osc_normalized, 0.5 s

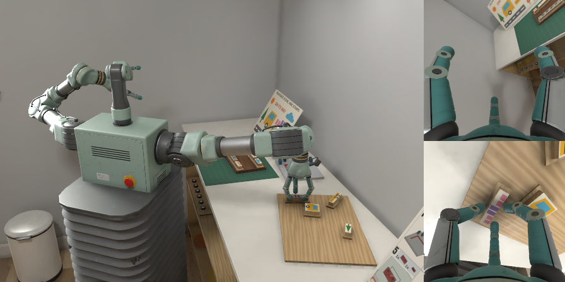R 261 -585 43, 0 0 -100, -96 -29 0, 39, tips 0 -28 146, 23 14 146, -24 14 146. L 438 190 365, 77 -52 -37, -64 -64 -43, 142, tips 0 82 147, 71 -41 147, -71 -41 147. Base. Camera -1076 -716 846, 86 31 -40, 33 -94 -1

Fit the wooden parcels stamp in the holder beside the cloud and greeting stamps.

[0.001, 0.000, -0.035, 0.000, 0.000, 0.000, 0.63, 0.000, 0.052, 0.002, -0.033, -0.016, 0.005, 0.024, -0.016, 0.000, 0.000, 0.000, 0.000, 0.000, 0.000, 0.000, -1.00, 0.000, 0.000, 0.000, 0.000, 0.000, 0.000, 0.000, 0.000, 0.000, 0.000, 0.000, 0.000]
